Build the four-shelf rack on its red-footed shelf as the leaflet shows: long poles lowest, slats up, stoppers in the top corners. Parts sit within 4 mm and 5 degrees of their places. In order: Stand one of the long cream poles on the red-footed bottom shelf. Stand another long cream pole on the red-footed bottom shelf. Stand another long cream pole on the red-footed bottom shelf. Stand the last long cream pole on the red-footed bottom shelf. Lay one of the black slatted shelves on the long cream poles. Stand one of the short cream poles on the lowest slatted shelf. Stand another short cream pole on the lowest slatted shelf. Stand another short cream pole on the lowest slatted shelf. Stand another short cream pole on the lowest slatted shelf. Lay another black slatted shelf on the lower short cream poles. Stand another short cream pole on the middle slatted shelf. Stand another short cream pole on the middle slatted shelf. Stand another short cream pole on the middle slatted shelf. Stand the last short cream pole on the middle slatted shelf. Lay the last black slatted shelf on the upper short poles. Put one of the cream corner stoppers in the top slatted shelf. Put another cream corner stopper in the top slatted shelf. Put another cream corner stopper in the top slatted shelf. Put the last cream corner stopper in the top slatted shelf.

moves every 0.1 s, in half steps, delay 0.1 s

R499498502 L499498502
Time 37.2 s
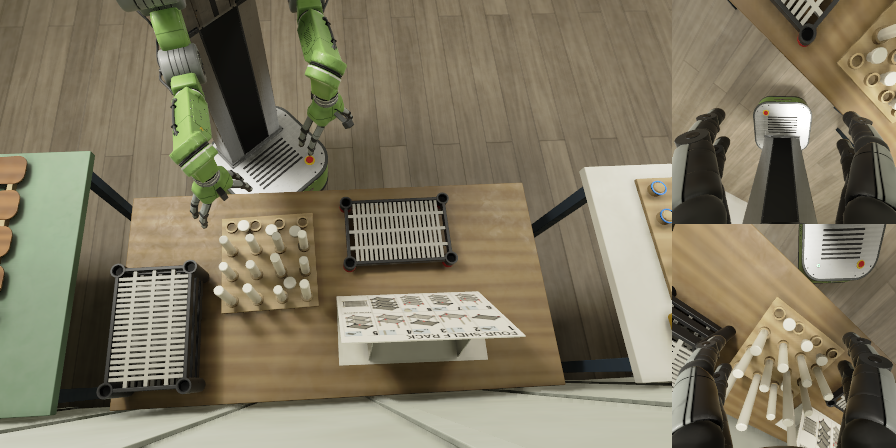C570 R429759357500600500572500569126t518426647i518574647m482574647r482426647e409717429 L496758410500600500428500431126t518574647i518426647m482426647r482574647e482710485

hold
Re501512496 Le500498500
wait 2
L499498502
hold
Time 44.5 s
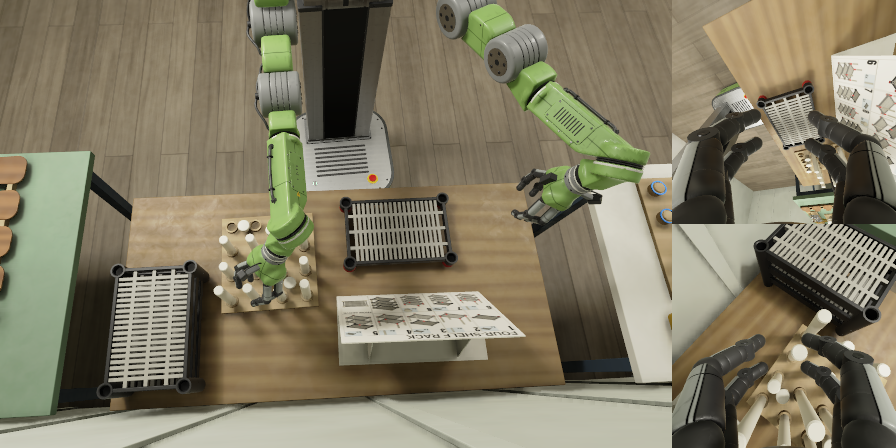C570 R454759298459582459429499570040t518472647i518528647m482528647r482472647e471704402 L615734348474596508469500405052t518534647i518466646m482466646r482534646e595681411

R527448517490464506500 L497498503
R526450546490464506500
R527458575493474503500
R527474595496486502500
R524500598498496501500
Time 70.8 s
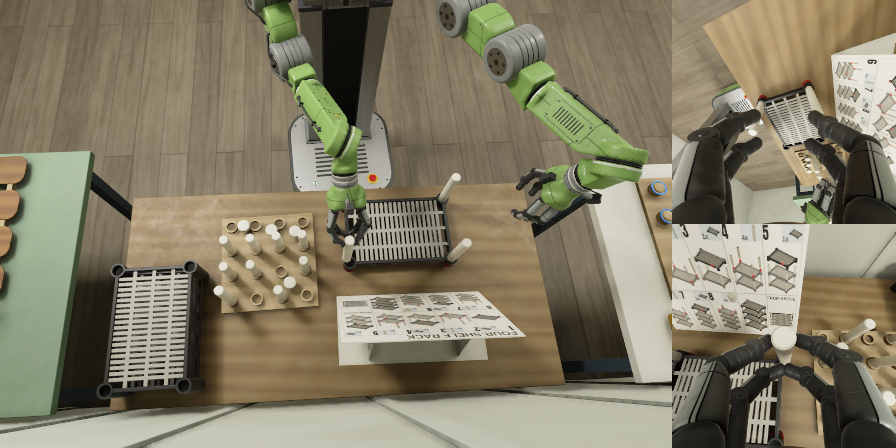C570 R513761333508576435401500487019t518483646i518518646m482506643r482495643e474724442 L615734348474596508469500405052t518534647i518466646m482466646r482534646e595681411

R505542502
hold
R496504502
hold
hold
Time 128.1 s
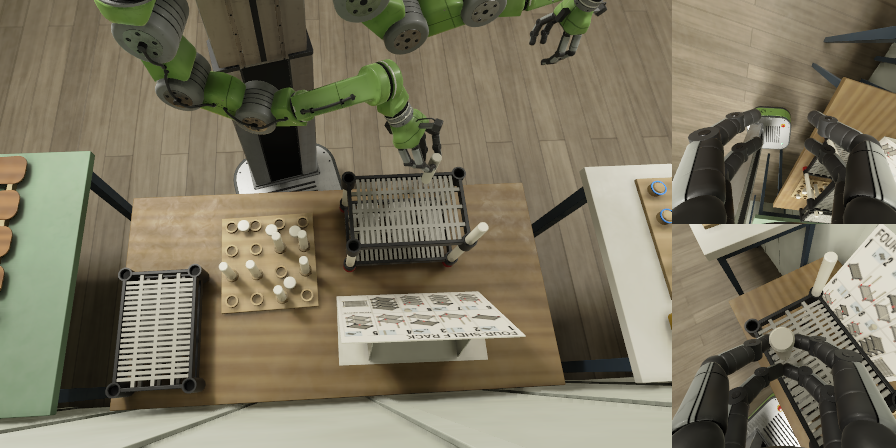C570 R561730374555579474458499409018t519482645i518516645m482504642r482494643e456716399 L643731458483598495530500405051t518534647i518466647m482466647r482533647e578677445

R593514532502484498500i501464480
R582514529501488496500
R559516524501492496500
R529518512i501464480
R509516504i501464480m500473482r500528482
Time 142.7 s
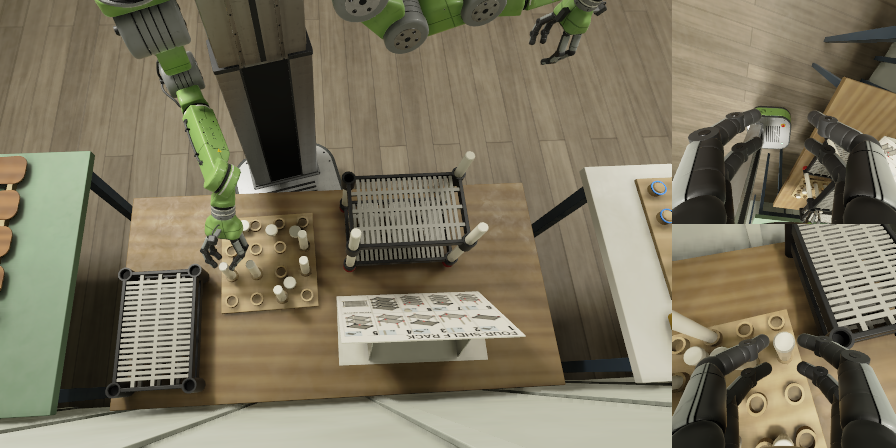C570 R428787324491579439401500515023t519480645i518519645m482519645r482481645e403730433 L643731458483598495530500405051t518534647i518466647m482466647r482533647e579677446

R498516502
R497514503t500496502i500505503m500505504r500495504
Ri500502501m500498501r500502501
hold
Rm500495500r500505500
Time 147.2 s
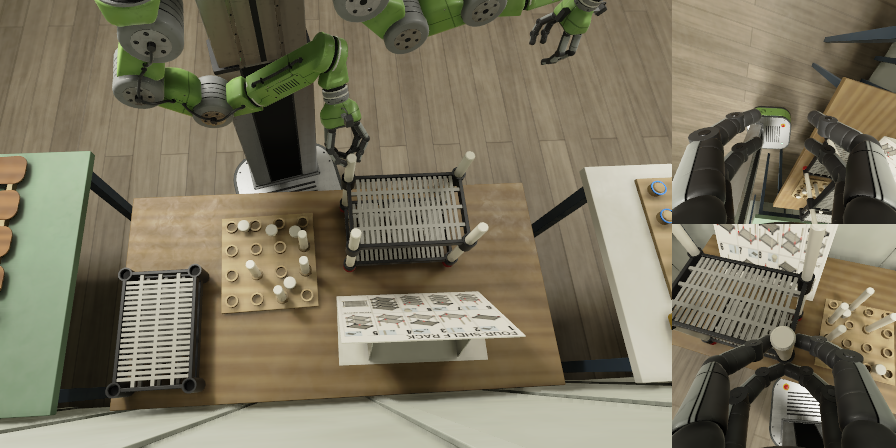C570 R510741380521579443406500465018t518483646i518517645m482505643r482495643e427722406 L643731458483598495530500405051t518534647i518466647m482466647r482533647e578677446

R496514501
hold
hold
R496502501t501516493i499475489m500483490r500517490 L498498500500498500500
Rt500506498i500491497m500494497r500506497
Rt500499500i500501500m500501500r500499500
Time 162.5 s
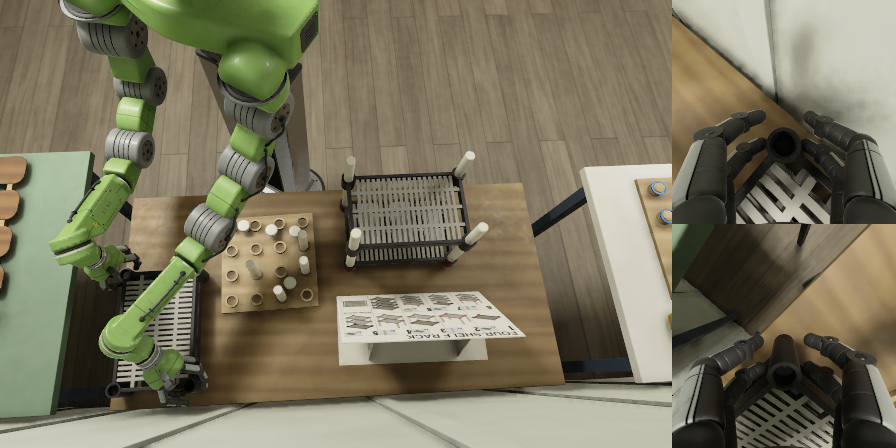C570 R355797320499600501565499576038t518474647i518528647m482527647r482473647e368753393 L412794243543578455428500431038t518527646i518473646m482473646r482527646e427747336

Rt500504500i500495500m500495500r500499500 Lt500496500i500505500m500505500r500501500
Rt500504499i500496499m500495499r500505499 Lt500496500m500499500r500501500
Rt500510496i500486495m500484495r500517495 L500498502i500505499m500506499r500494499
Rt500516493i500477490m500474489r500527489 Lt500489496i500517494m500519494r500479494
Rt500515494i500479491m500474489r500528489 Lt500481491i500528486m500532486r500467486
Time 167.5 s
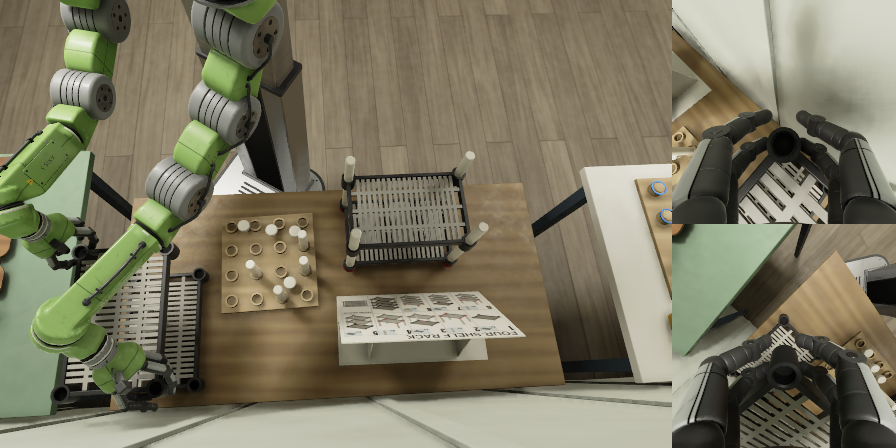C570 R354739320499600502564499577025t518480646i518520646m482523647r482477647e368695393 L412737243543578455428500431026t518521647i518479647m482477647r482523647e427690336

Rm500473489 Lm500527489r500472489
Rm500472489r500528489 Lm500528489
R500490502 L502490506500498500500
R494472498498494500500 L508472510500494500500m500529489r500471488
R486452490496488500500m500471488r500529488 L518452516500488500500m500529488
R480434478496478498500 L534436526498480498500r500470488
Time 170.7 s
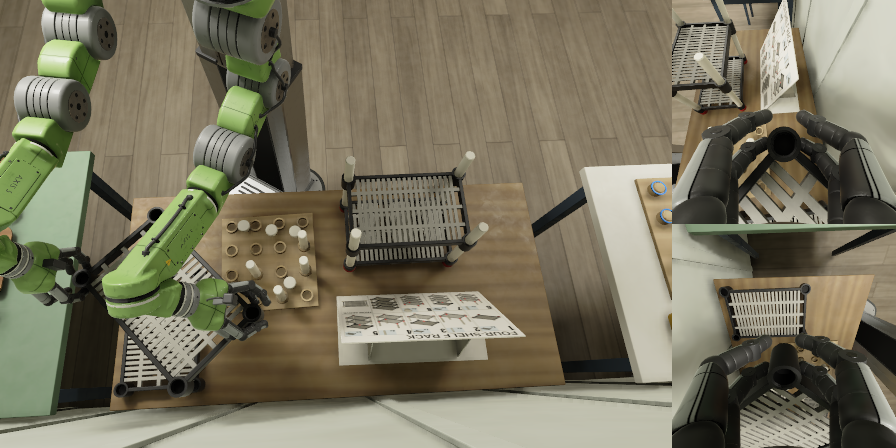C570 R369720297512599501495500600025t518480646i518520646m482523647r482477647e369674373 L463717280567574496494500400026t518521647i518479647m482477647r482523647e448687354

B498501510
B497501512
B497502514
Lm500537481 B496502515
Rr500538481 B496502516
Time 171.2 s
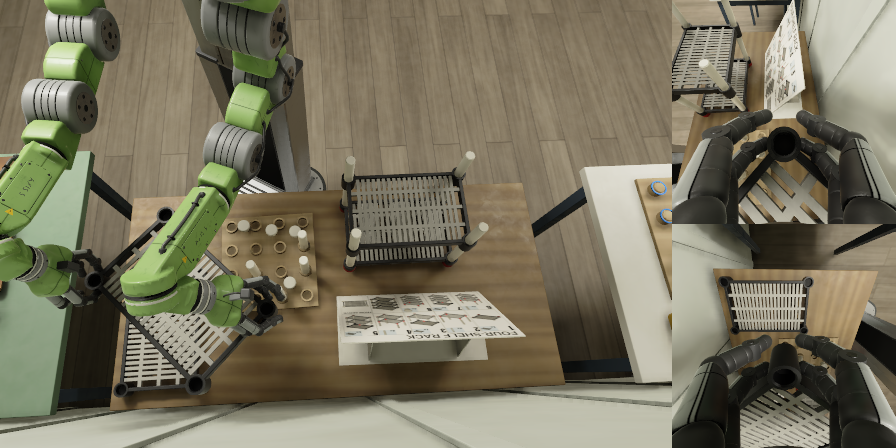C570 R376720296512599501491500600025t518480646i518520646m482523647r482477647e372674371 L471717283567574499498500400026t518521647i518479647m482477647r482523647e452687355

B496501517
Rm500463481 B496501518
B496502518
B496502517
B497502516
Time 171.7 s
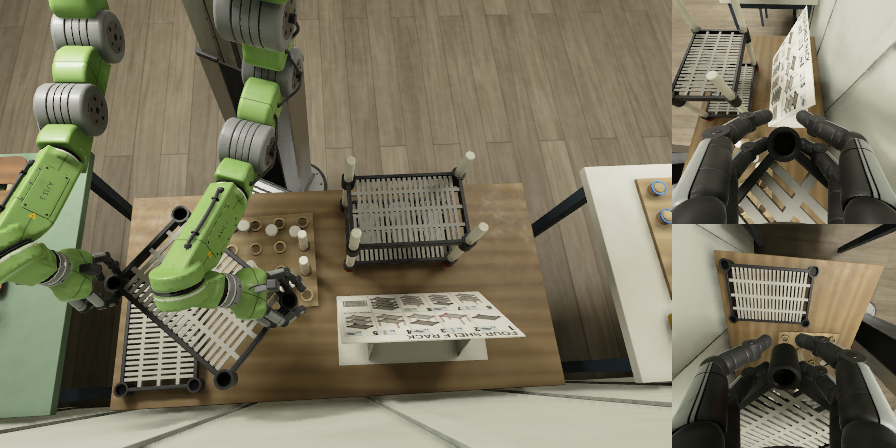C570 R386720294512599502484500599025t518480646i518520646m482523647r482477647e378674369 L482717287567574503505500400026t518521647i518479647m482477647r482523647e458687358

B497502515
B497502514
B497501512
B498501509
B498501507
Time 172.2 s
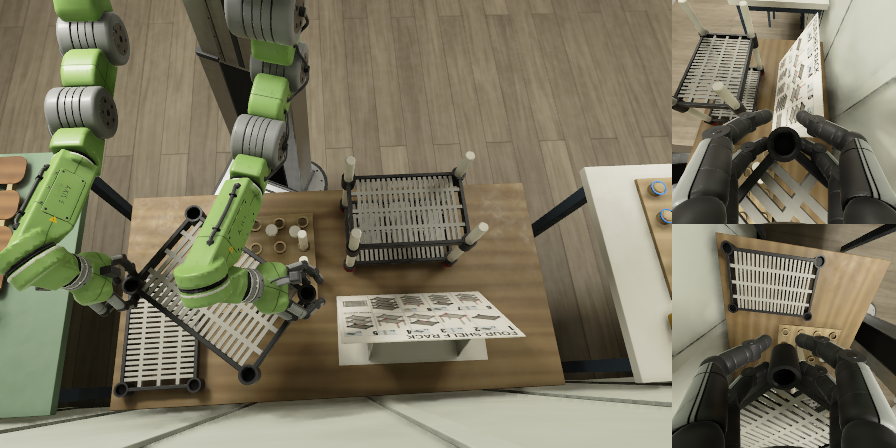C570 R395720293511599502480500598025t518480646i518520646m482523647r482477647e383674368 L490717291566575507510500400026t518521647i518479647m482477647r482523647e464687361

B499500505
hold
B500500501
B499501503
B498501506
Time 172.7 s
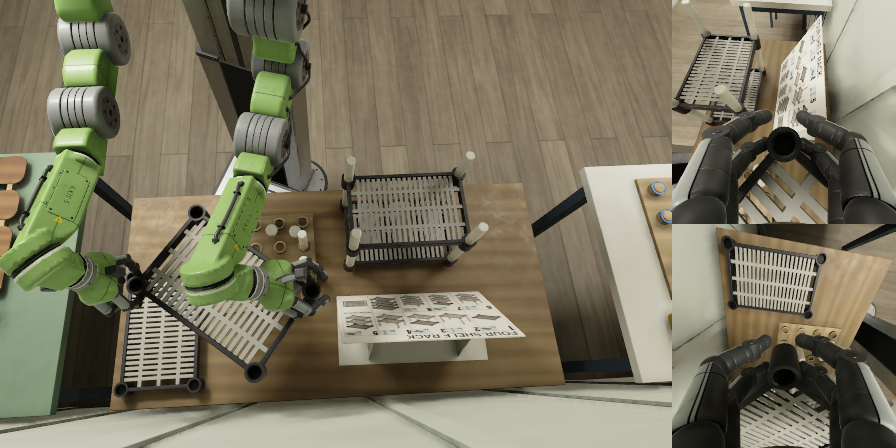C570 R397720293512599503478500598025t518480646i518520646m482523647r482477647e384674367 L492717292566574508511500401026t518521647i518479647m482477647r482523647e466687362

B498501509
B498501511
B497501512
B496501514
B496502516
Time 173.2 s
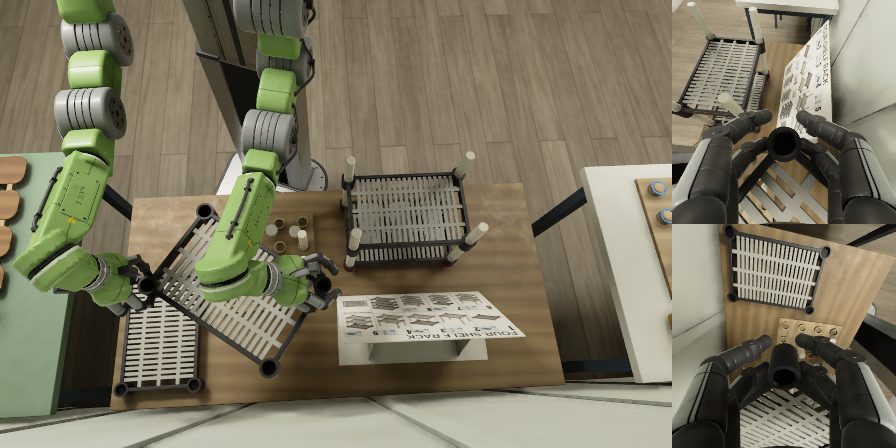C570 R403720293511599503475500597025t518480646i518520646m482523647r482477647e387674367 L499717295566574510514500401026t518521647i518479647m482477647r482523647e468687364

B496502517
B496502517
B496502518
B496502518
B496502517
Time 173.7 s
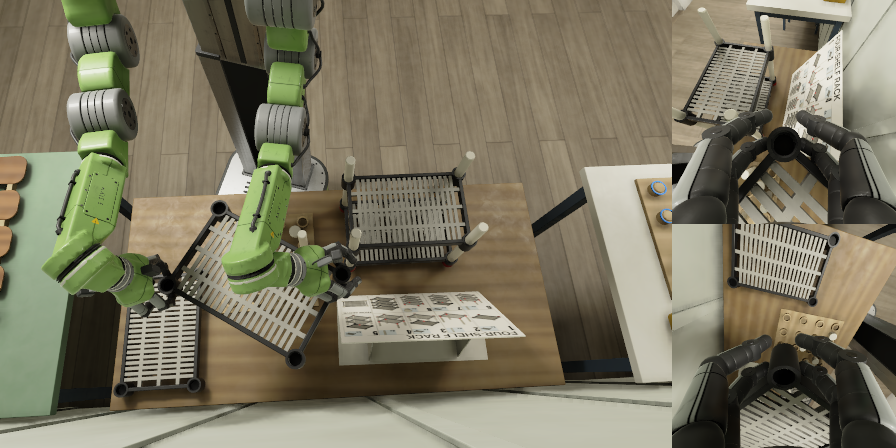C570 R413720293511599504469500595025t518480646i518520646m482523647r482477647e393674366 L509717301565574514521500402026t518521647i518479647m482477647r482523647e474687368

B497501515
B497501514
B497501513
B497502511
B498501508
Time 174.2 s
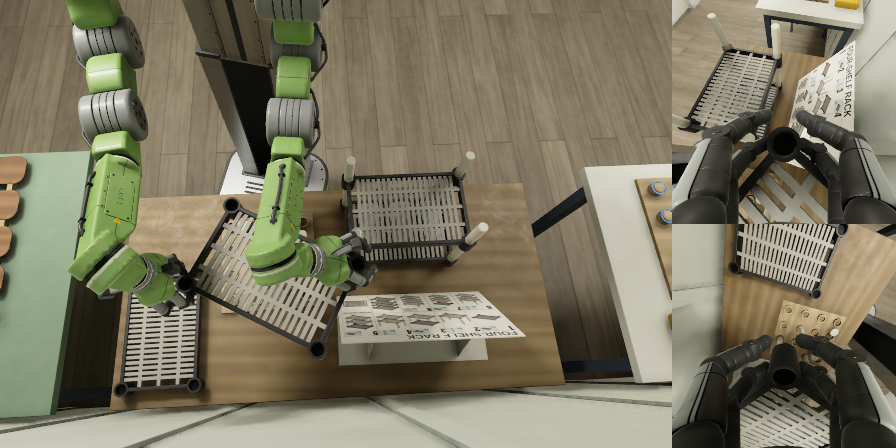C570 R422720293511599504464500593025t518480646i518520646m482523647r482477647e399674365 L517717307564574518526500403026t518521647i518479647m482477647r482523647e480687372

B499501506
hold
B500500502
B499500502
B499500505
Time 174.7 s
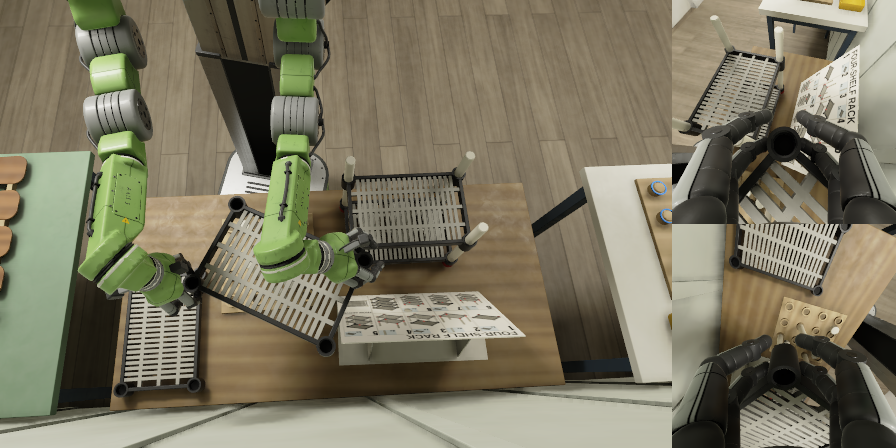C570 R425720293511599504462500593025t518480646i518520646m482523647r482477647e400674365 L519717308564574519527500404026t518521647i518479647m482477647r482523647e481687373

B498501507
B498501510
B497501512
B497501514
B496502515
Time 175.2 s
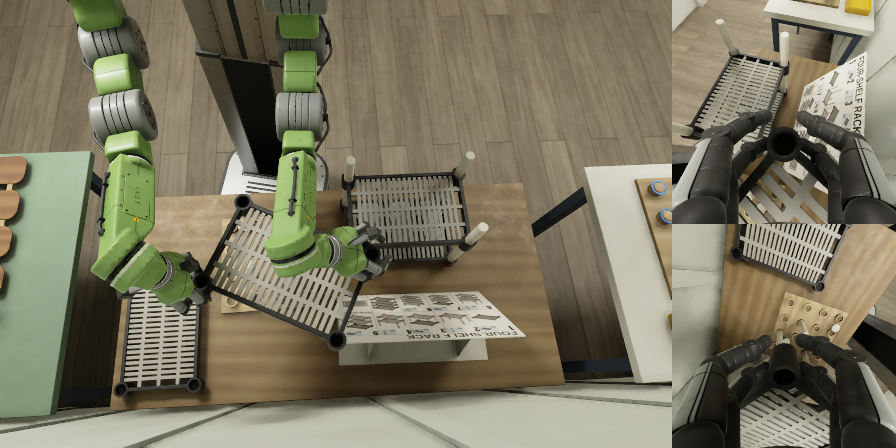C570 R430720294511599505459500591025t518480646i518520646m482523647r482477647e403674365 L524717312564574521530500405026t518521647i518479647m482477647r482523647e483687375

B496502516
B496502517
B496502518
B496502518
B496502517
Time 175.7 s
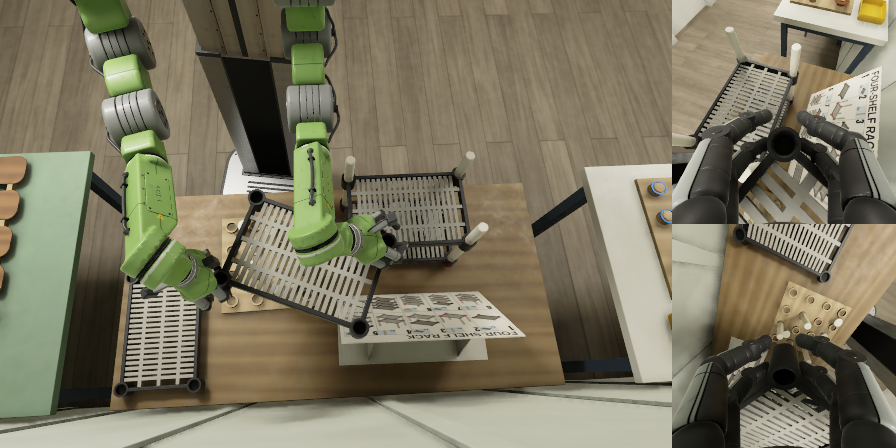C570 R441720296510599506453500588025t518480646i518520646m482523647r482477647e410674365 L534717321562574525537500407026t518521647i518479647m482477647r482523647e489687381

B497502516
B497502515
B497501514
B497501512
B498501509
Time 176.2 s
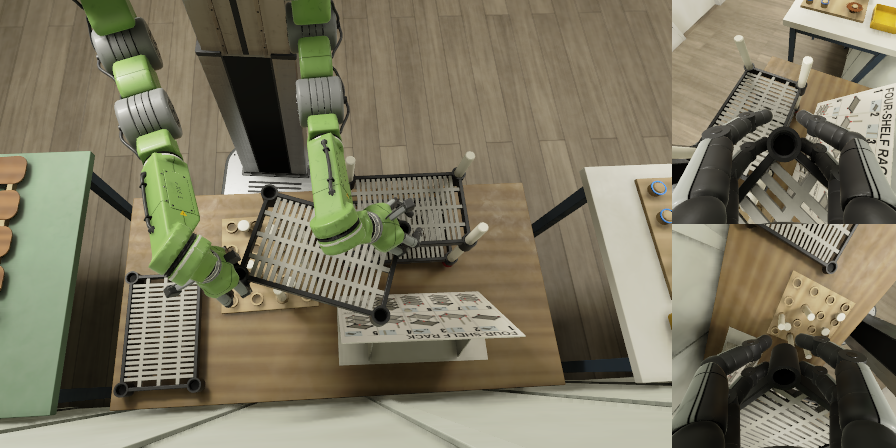C570 R450720298510599506449500586025t518480646i518520646m482523647r482477647e415674365 L541717327561574528542500409026t518521647i518479647m482477647r482523647e493687385

B498501507
B499500505
hold
B500500501
B499501503
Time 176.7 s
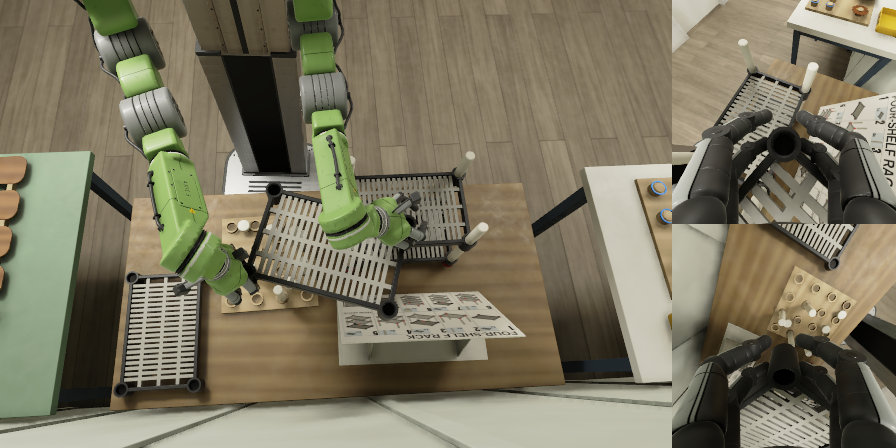C570 R452720299510599506447500585025t518480646i518520646m482523647r482477647e416674365 L543717329560574529543500410026t518521647i518479647m482477647r482523647e494687386

B498501506
B498501508
B498501511
B497501513
B496501515
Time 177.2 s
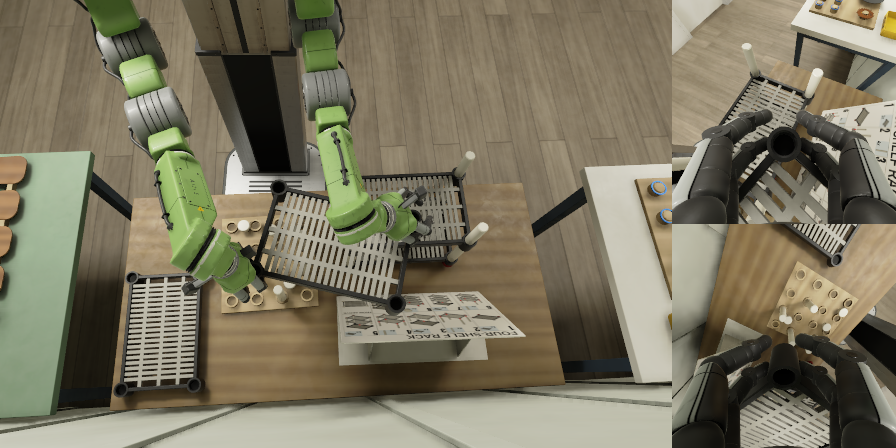C570 R458720300510599506445500583025t518480646i518520646m482523647r482477647e419674365 L547717334559574531546500411026t518521647i518479647m482477647r482523647e497687389

B496502516
B496502517
B496502517
B496502517
B496502517
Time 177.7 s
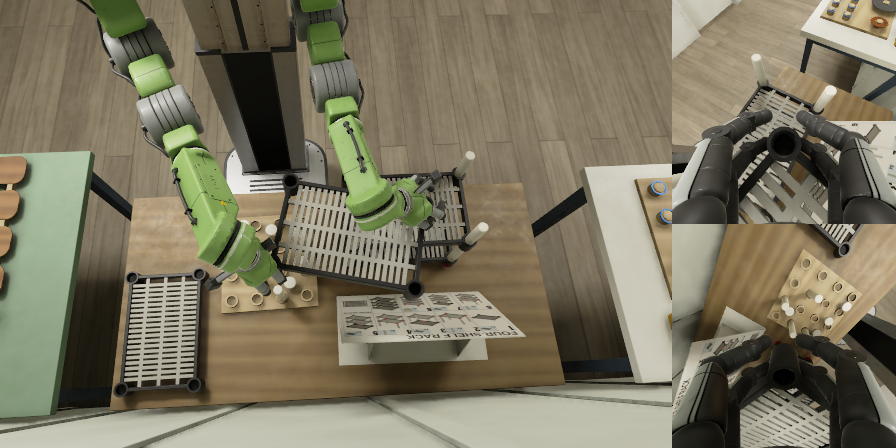C570 R467720304509599507440500580025t518480646i518520646m482523647r482477647e425674366 L555717343557574534551500414026t518521647i518479647m482477647r482523647e501687395

B496502517
B497501516
B497501514
B497501512
B497502510
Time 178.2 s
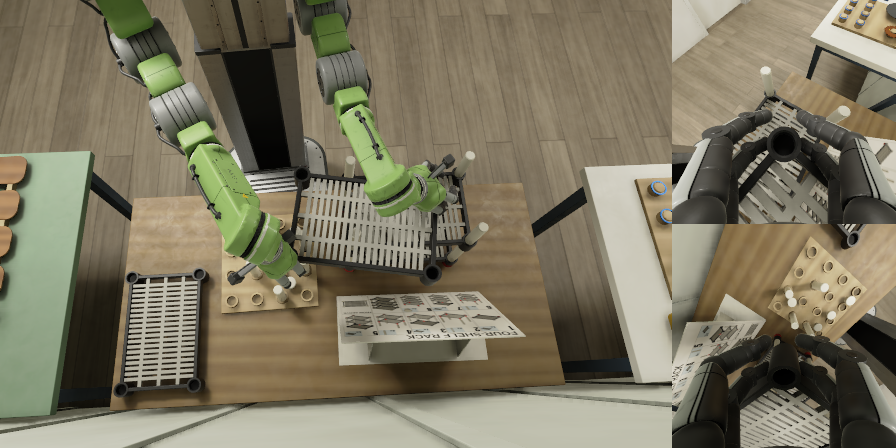C570 R475720307509599508435500576025t518480646i518520646m482523647r482477647e430674367 L561717351555574538556500417026t518521647i518479647m482477647r482523647e504687400

B498501508
B499501506
hold
B500500502
B499500503
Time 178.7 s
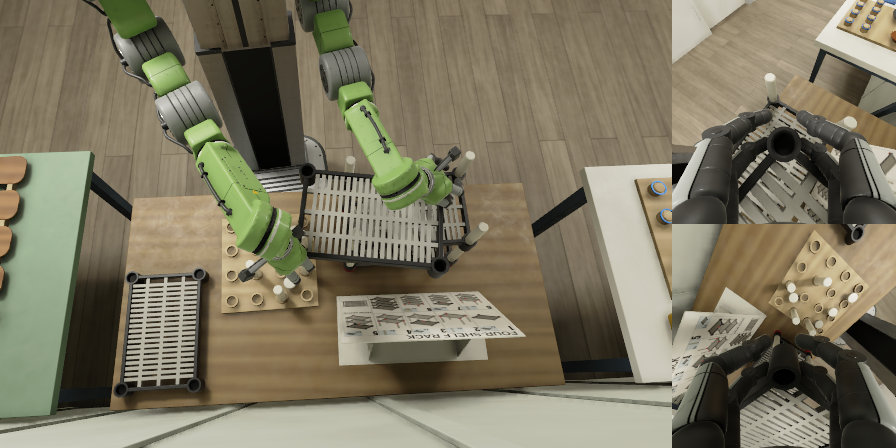C570 R478720309509599508434500575025t518480646i518520646m482523647r482477647e432674368 L563717354554575538557500418026t518521647i518479647m482477647r482523647e506687402

B499500506
B498501508
B497501511
B497502513
B497502515
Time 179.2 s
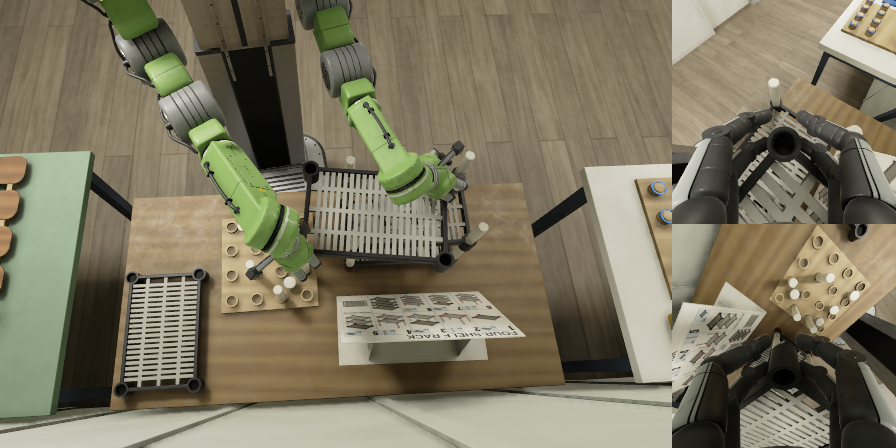C570 R483720311509599508432500573025t518480646i518520646m482523647r482477647e435674369 L566717359553574540560500420026t518521647i518479647m482477647r482523647e507687405

B496502516
B496502517
B496502518
B496501517
B496501516
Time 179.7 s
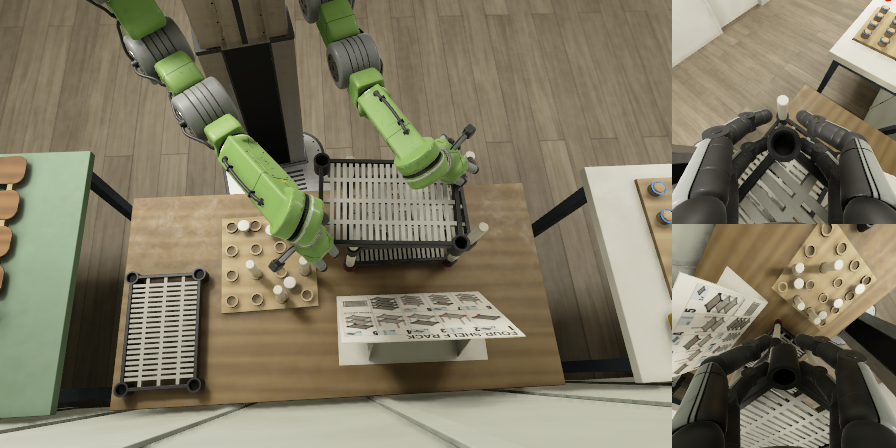C570 R492720315508599509428500569025t518480646i518520646m482523647r482477647e439674370 L572717368551574543564500423026t518521647i518479647m482477647r482523647e510687410

B497502515
B497502513
B497501510
B498500508
B499500505
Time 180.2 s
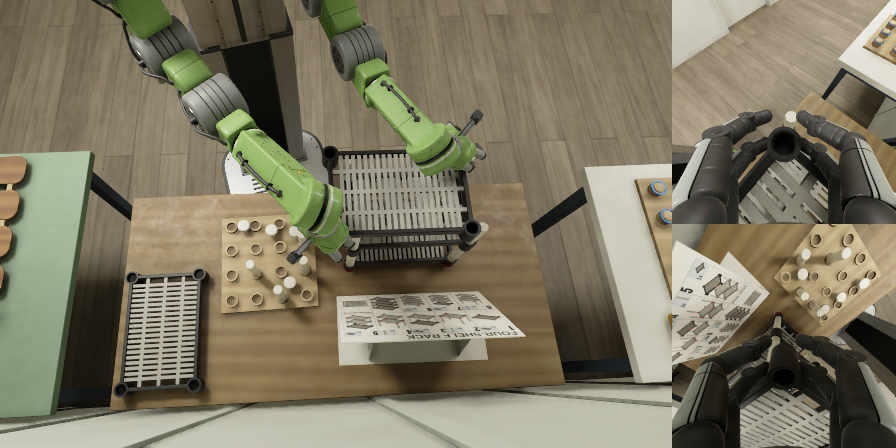C570 R498720319508599509425500566025t518480646i518520646m482523647r482477647e444674372 L576717376549575545568500427026t518521647i518479647m482477647r482523647e512687415

hold
hold
hold
hold
hold
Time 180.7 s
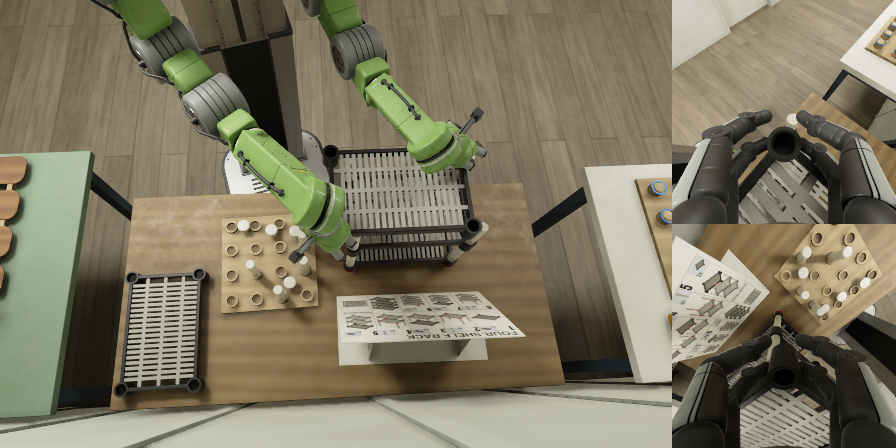C570 R499720320508599509424500565025t518480646i518520646m482523647r482477647e444674372 L576717376549574546568500427026t518521647i518479647m482477647r482523647e513687416

R513498510 L513498510
R527498516 L525498517e511500500
R532498519 L532500519499500499500e513498502
R532500519 L534500517e511500503
R529504516 L529502516
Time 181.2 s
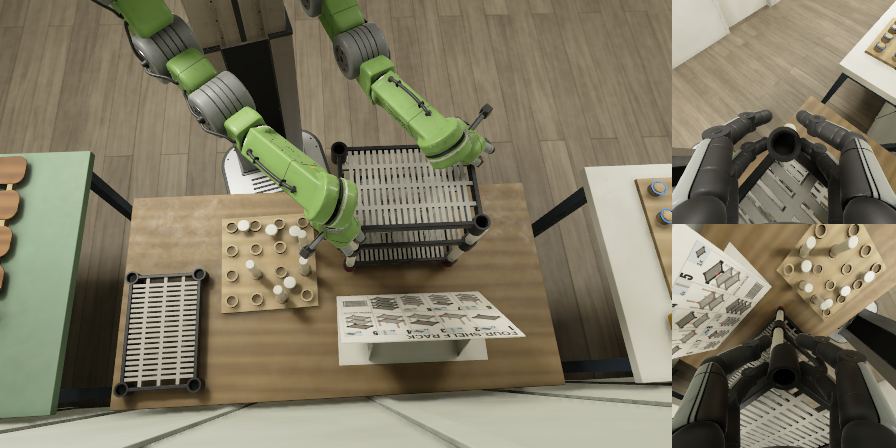C570 R504720322508599509424500565025t518480646i518520646m482523647r482477647e447673372 L582717379549574546568500427026t518521647i518479647m482477647r482523647e514687417

R525506515 L522504514
R517510512 L517510512
R513516510 L511516509
R507522507 L507522507
R503528506 L503528506500500500500
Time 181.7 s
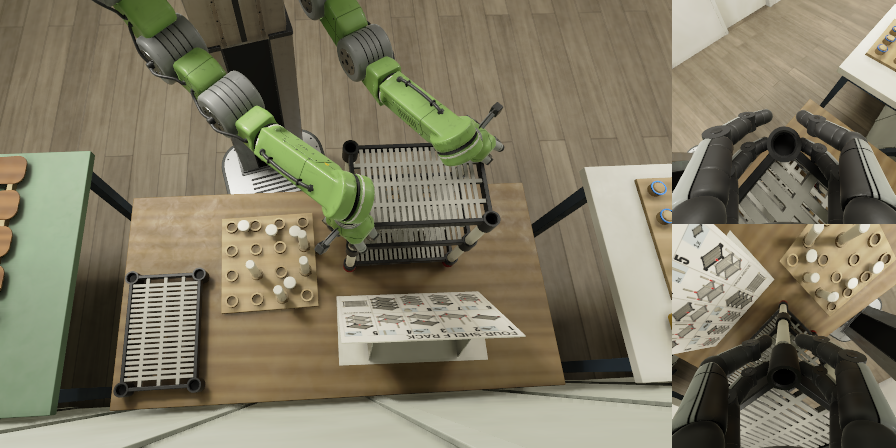C570 R511725325507599509424500565025t518480646i518520646m482523647r482477647e451675373 L588721382549574546568500427026t518521647i518479647m482477647r482523647e517690418

R500526503 L500526503
R497522503 L499522501
R496522501 L496522501
R497522503 L494522503
R497522503 L496520501
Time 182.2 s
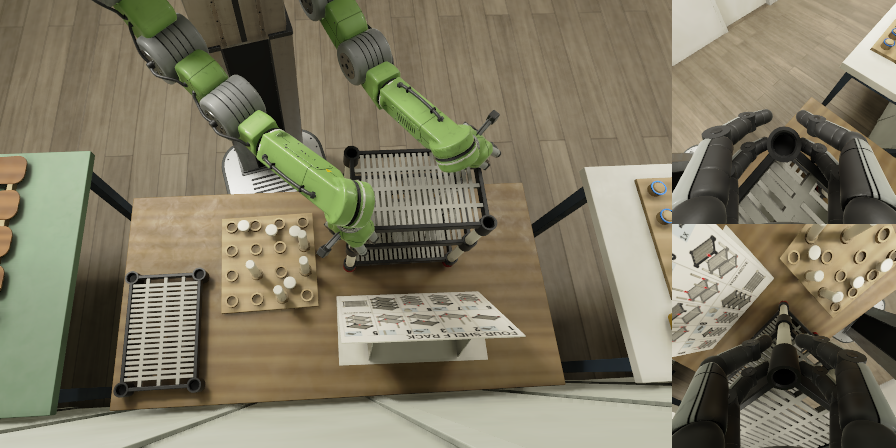C570 R511731325508599509424500565025t518480646i518520646m482523647r482477647e451678374 L588728382549574546569500427026t518521647i518479647m482477647r482523647e517693418

R497516503 L497516503
R497508503 L497508503
L496504501
hold
hold
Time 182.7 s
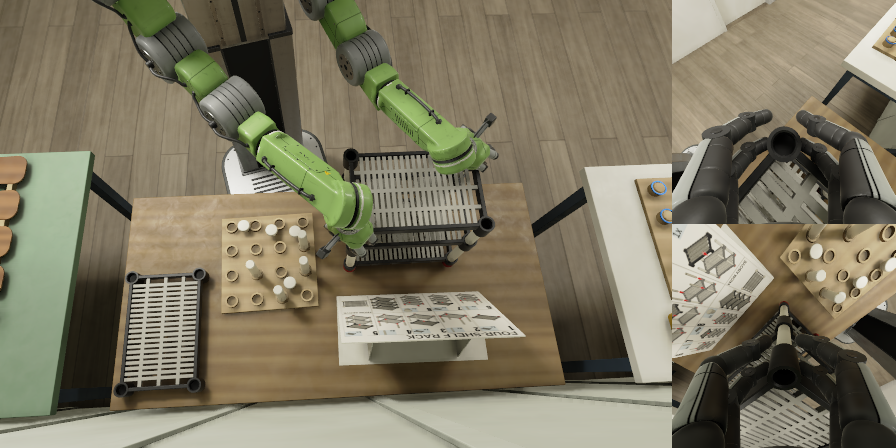C570 R511734325508599509424500565025t518480646i518520646m482523647r482477647e451679374 L588730382549574546569499427026t518521647i518479647m482477647r482523647e517695418

L500500500500500500500
hold
hold
hold
L499498501
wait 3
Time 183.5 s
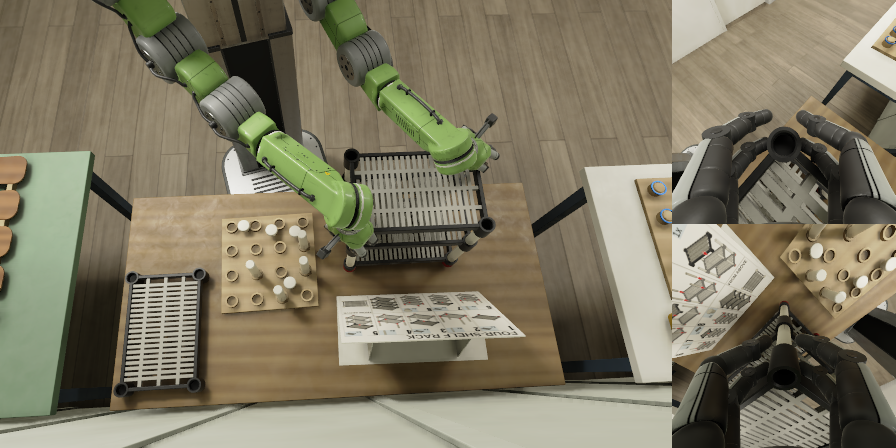C570 R511734325508599509424500565025t518480646i518520646m482523647r482477647e451679374 L589730382549574545569499427026t518521647i518479647m482477647r482523647e517695418

Rt500498501i500502501m500464482r500536482 L496500501t500501500i500499500m500537482r500463482
Rt500492500i500508500m500469484r500531484 L494502503t500506500i500494500m500531484r500468484
R496504501501498501500t500487500i500513500m500476487r500525487 L494504503501500501500t500512500i500488500m500525487r500474487
Rt500484500i500517500m500483490r500517490 L494504503t500516500i500484500m500518490r500481490
Rt500483500i500518500m500490494r500510494 Lt500518500i500482500m500510493r500489493
R497500503m500494496r500506496 Li500486500m500507495r500493495
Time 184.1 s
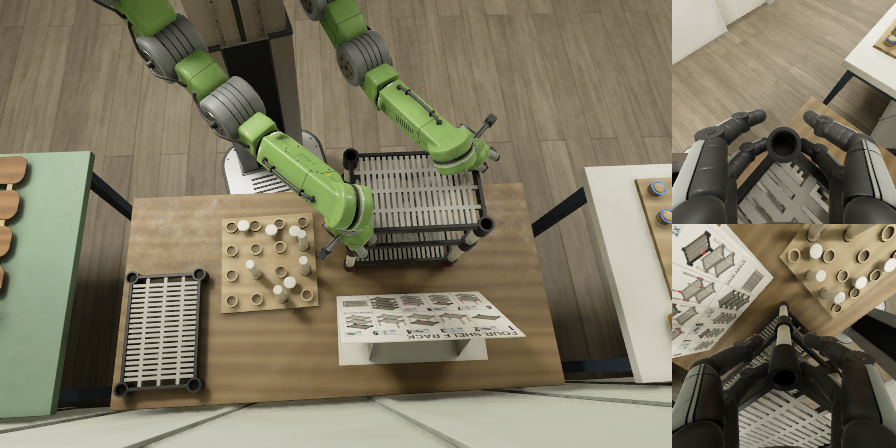C570 R511734325508599510424499565053t518465647i518534647m482524644r482477644e451679373 L589731382549574546569500427051t518534647i518467647m482477645r482524645e517695418

R497494503m500497498r500502498 L496498501m500503498r500497497
R497480503m500500499r500499499 L496482501m500500499r500500499
R497462503i500501500m500503501r500495501 L496464501m500496501r500504501
R497446503m500507502r500492502 L496446501m500493501r500506501
R496442504499500501500m500510502r500489502 L496442504m500490502r500509502
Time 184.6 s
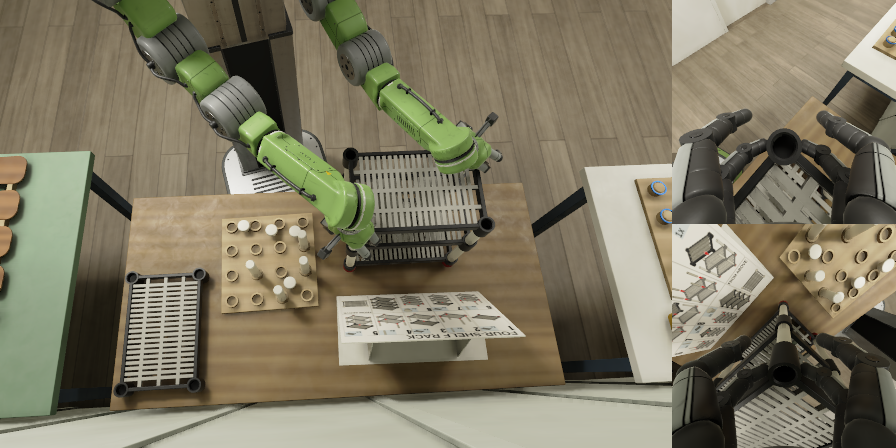C570 R511731325508599510424500565072t518456646i518544647m482526643r482474643e451678373 L589728382548574546569500427072t518544647i518456647m482474643r482526643e517693418

R496458504497498503500m500514502r500486502 L497456508m500486503r500514503
R496478504496494504500m500513502r500488502 L500476511m500487502r500513502
R497492503 Lr500510501
Lm500495500
Rm500502500r500498500
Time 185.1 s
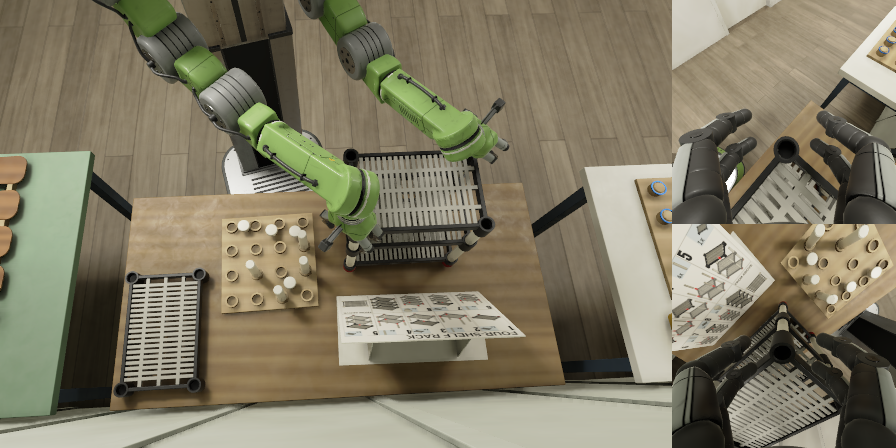C570 R511722326505600507422500563072t518456646i518544647m482542647r482458647e452673374 L589719384548575546569500427072t518544647i518456647m482458646r482542646e517689418

hold
hold
hold
R496498504
R496498504 L496498504
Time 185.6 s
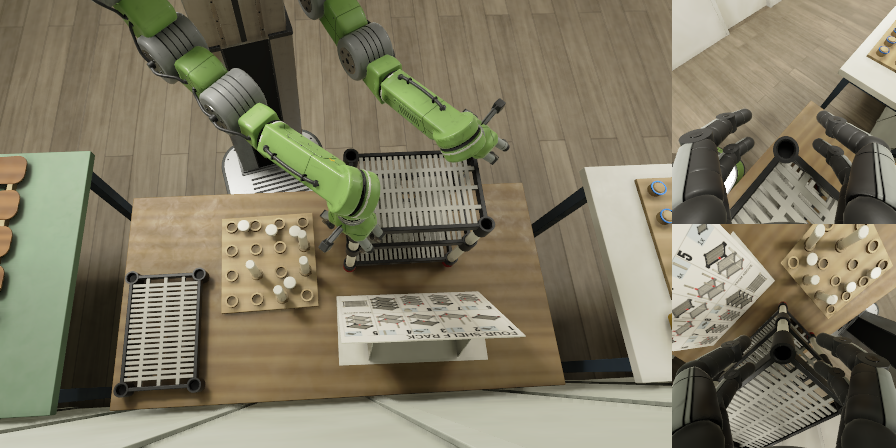C570 R511722326505600507422499563072t518456646i518544647m482544647r482456647e452673374 L589719383548574546569500427072t518544647i518456647m482456646r482544646e517689418

hold
hold
hold
B500504501
R496498501 B500514503
B499527506
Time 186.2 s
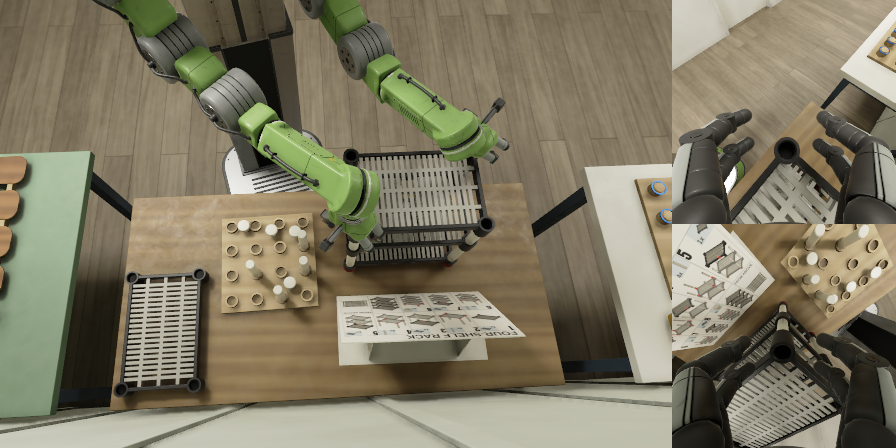C570 R512722326506600508422500562072t518456646i518544647m482544647r482456647e455673374 L590719384549574546569500427072t518544647i518456647m482456646r482544646e519689419

L507502504499500501500 B499537508
B499540508
B500535507
B500523505
hold
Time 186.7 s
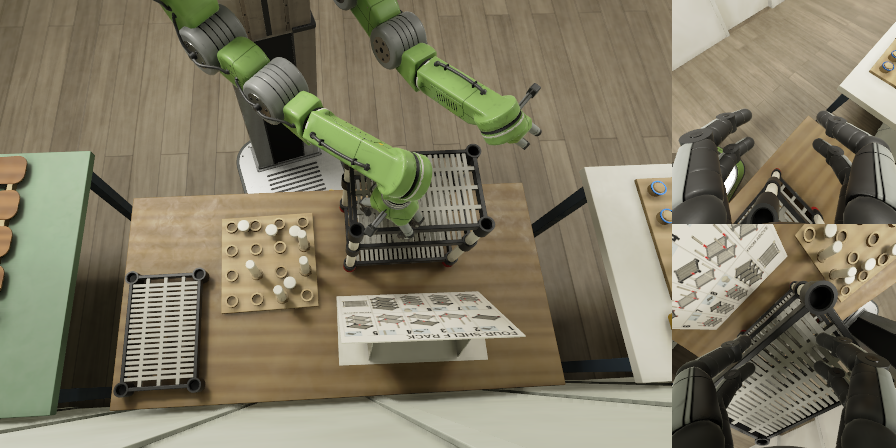C570 R536723335504600507420499560072t518456646i518544647m482544647r482456647e473673380 L612721395546575547571501429072t518544647i518456647m482456646r482544646e536689427

hold
hold
hold
hold
hold
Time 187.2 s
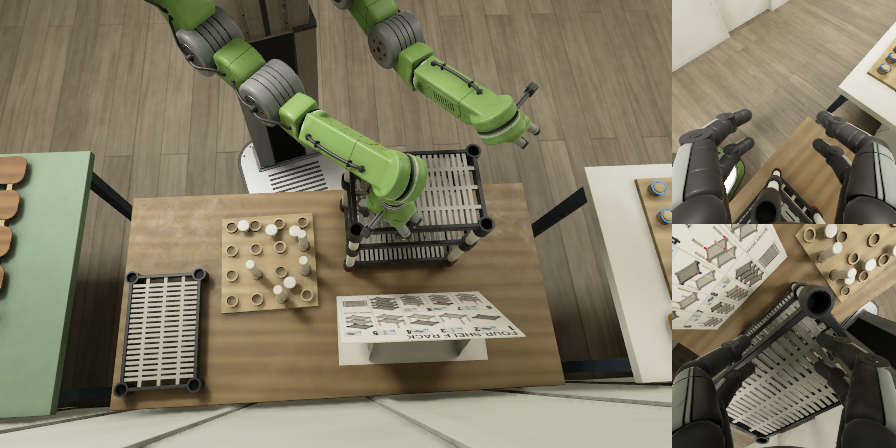C570 R531722333506600508420500560072t518456646i518544647m482544647r482456647e473673380 L607719393547574547571500429072t518544647i518456647m482456646r482544646e536689427

hold
hold
hold
hold
R478488496497498500500t500502500i500498500m500499500r500502500 L494498508497500500500t500499500i500501500m500502500r500498500
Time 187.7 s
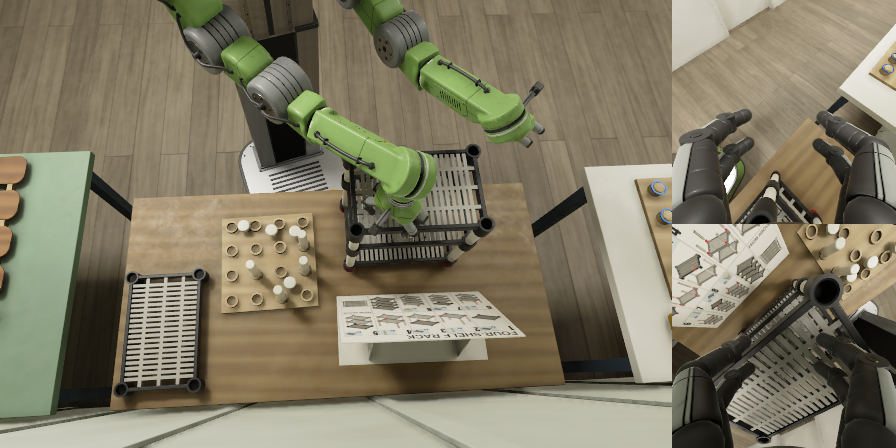C570 R533722334505600508420499560072t518456646i518544647m482544647r482456647e473673380 L609719394547575547571500429072t518544647i518456647m482456646r482544646e536689427

R463478496494494503500t500507500i500493500m500493500r500507500 L500502521496500501500t500493500i500507500m500505500r500495500
R438474492487490507500t500512500i500488500m500488500r500512500 L504508531494500505500t500490500i500510500
R413476491483484511500t500512500i500488500m500488500r500512500 L504510537493498507500t500495499i500505499m500505500r500495500
R394488494480480513500t500504500i500497500m500497500r500503500 L501516545490498509500t500496499i500505499m500505500r500495500
R390504501478478515500t500509498i500486497m500486497r500514497 L499518550488498511500t500498500i500503500m500505500r500495500
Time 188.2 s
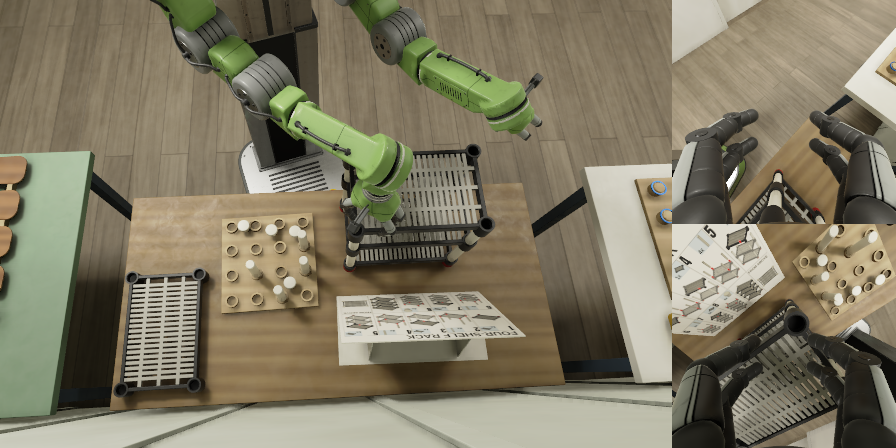C570 R516717331499600495414502551049t518468646i518533647m482533647r482467647e463676386 L610722401543580543571500430057t518536646i518464646m482462646r482538646e535692433

R392522509477478516500t500502500i500498500m500497500r500502500 L501520551487498512500t500496500i500505500m500504500r500496500
R401538520474476516500t500505499i500493499m500492499r500507499 L502522552485498514500t500489499i500515498m500514498r500486498
R415554526472474514500t500516496i500478494m500478494r500522494 L506524554484498515500t500498500i500504500m500504500r500496500
R428566531472474514500t500503500i500496500m500495500r500504500 L506524554484498515500t500502500i500497500m500499500r500501500
R436576534473476512500t500497502i500505502m500505502r500495502 L505524555484498515500t500506501i500492501m500494501r500506501
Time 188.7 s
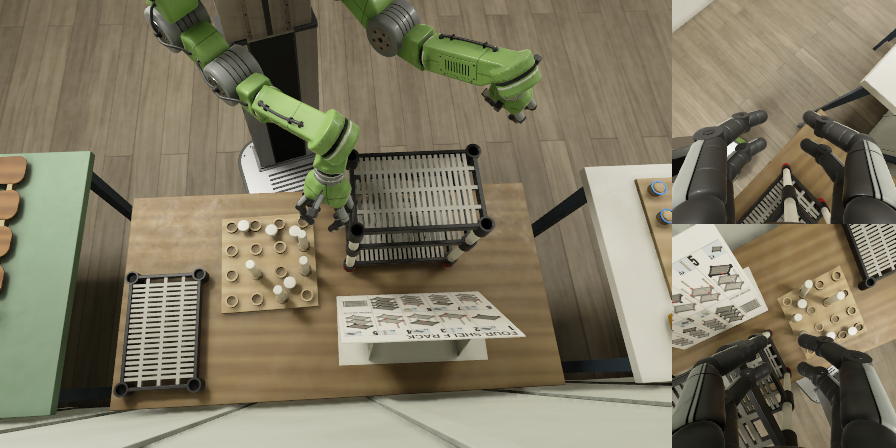C570 R494726334493596474406502533022t518480644i518518644m482517644r482482644e448688400 L611728413532589533572499431040t518529646i518473646m482471646r482529646e535695440

R445584537473476509500 L503524557485498516500
R453592538473476506500 L503520554487498512500
R462598535473476506500i500503500m500503500r500497500 L502518547490498509500
R467602533474476505500 L501516540491498508500
R473606530474476502500 L500514533493498507500
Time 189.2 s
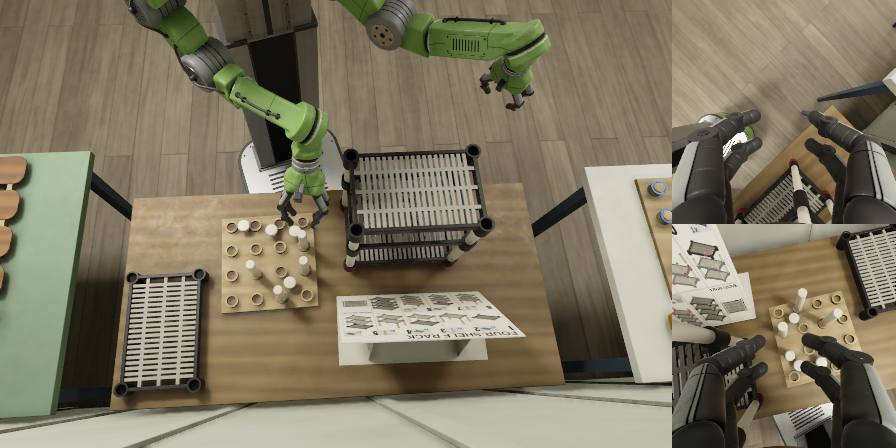C570 R482749343494586450401500512040t518472647i518528647m482527647r482472647e428705420 L612734426521595522573500432052t518534647i518466646m482466646r482534647e534697447

R482606525476478500500 L499510523
R486604521480482499500 L499508514499500501500
R490586512486486499500 L500504508
R495564507492490500500
R497534503496496498500
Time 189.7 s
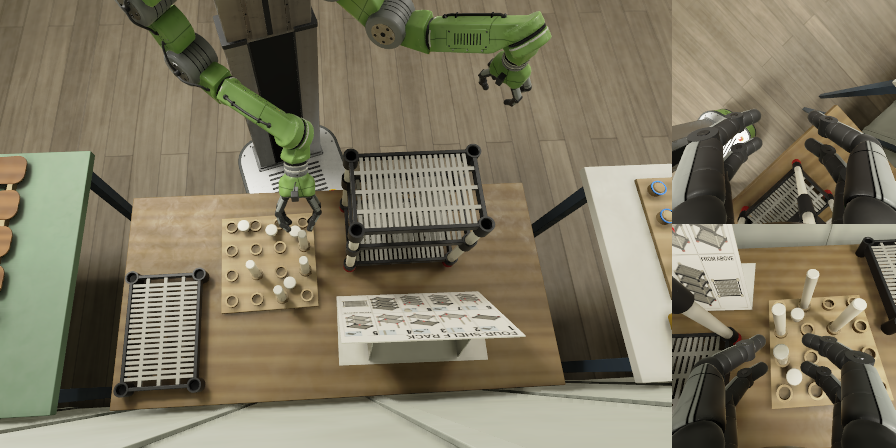C570 R479774347503577436400499495040t518472647i518528647m482528647r482472647e415713431 L612736430518596520574500433052t518534647i518466646m482466646r482534647e534698449

hold
hold
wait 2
R500498500
R501500499 L500498500
R501500499
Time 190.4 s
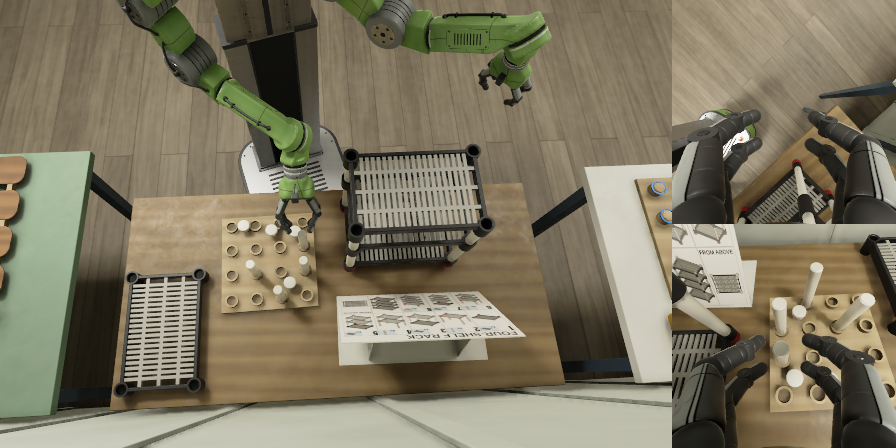C570 R479776347504576435400500495040t518472647i518528647m482528647r482472647e414713431 L612737430518596520574500433052t518534647i518466646m482466646r482534647e534698449

hold
hold
hold
R500510503t500501500i500499500m500499500r500501500
R501524504t500508498i500490498m500490498r500510498
R501542504t500503500i500498500m500498500r500502500
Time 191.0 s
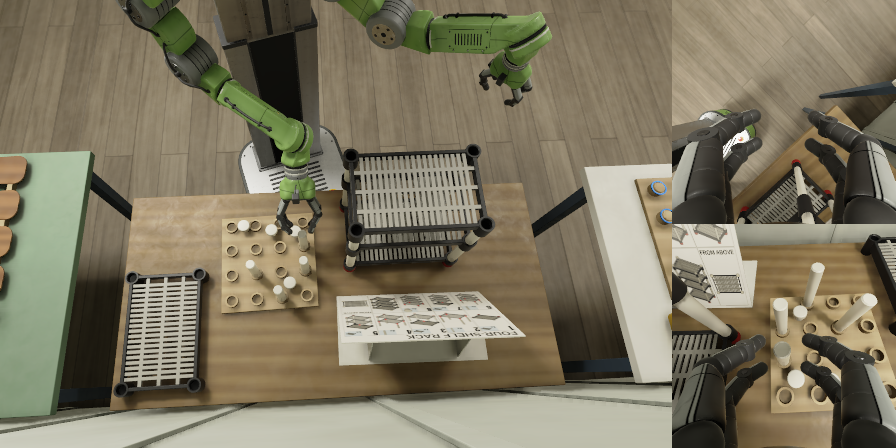C570 R479777347504576435400500495040t518472647i518528647m482528647r482472647e415714431 L613736430518596520574500433052t518534647i518466646m482466646r482534647e534698449

R503550503t500505499i500494499m500494499r500506499
R501544501t500499501i500501501m500502501r500499501
R500530503
R497516503
R497508503t500503500i500498500m500498500r500502500
